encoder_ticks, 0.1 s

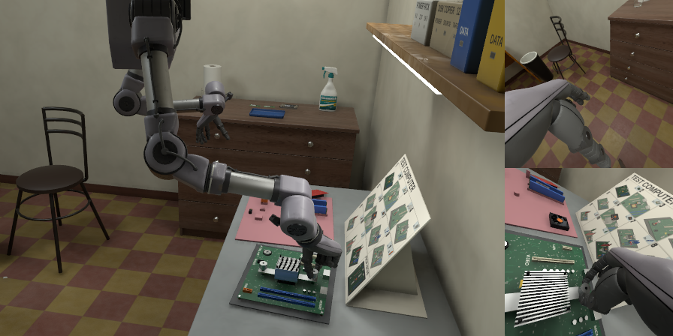R joints 1 33 78 61 -55 -50, 437 -447 53, -1 0 -100, 84 54 -1, 6, tips 16 32 124, 22 60 126, 5 45 63, -12 43 56, -28 41 51. L joints -29 -2 123 -27 -100 139, 219 359 139, 39 3 -92, 69 -67 27, 96, tips 15 12 123, 26 -105 124, 5 -106 125, -16 -106 122, -40 -102 103. Torso joints 618. Base. Camera 143 -1356 713, 12 92 -38, 99 -11 4
2054,2425,2939,2746,1425,1478,6,16,32,124,22,60,126,5,45,63,-12,43,56,-28,41,51,1718,2028,3449,1740,915,3635,96,15,12,123,26,-105,124,5,-106,125,-16,-106,122,-40,-102,103,618,0,0,2048

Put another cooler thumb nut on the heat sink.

1981,2377,3018,2489,1546,1869,0,18,46,120,21,44,120,5,44,64,-12,42,56,-28,41,51,1717,2027,3449,1740,916,3635,96,15,12,123,26,-105,124,5,-106,125,-16,-106,122,-40,-102,103,617,0,0,2048
